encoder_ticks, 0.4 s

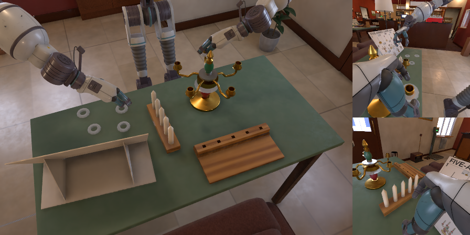R joints 102 72 -123 108 -49 26 150, 540 -279 174, -24 39 -89, 80 60 4, 43, tips 22 14 151, 22 99 148, 9 54 93. L joints 81 70 -102 120 128 -40 -38, 382 154 192, -48 -33 -81, -43 90 -11, 37, tips 23 -19 144, 22 -98 146, 8 -56 79. Torso joints 550. Base. Camera 1267 -291 941, -58 20 -79, 32 95 0
3207,2867,652,3276,1494,2341,3751,43,22,14,151,22,99,148,9,54,93,2967,2848,890,3419,3503,1595,1618,37,23,-19,144,22,-98,146,8,-56,79,550,0,0,2048

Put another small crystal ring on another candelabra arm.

3073,2870,686,3258,1592,2172,3746,33,24,23,136,24,95,138,9,54,93,3007,2958,892,3447,3487,1569,1643,40,22,-16,146,22,-100,148,8,-55,92,551,0,0,2048
